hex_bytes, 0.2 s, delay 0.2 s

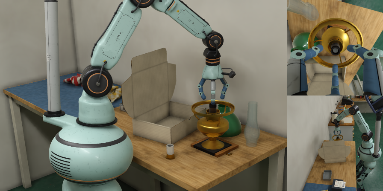R 267 578 1685, 1 100 0, -93 1 -36, 71, tips 0 -44 147, 38 22 146, -37 22 146. Base. Camera 1592, -2 31 95, 100 5 0

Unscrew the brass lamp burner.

7FE8048C08008008007F1800800800800800800800800800800800800
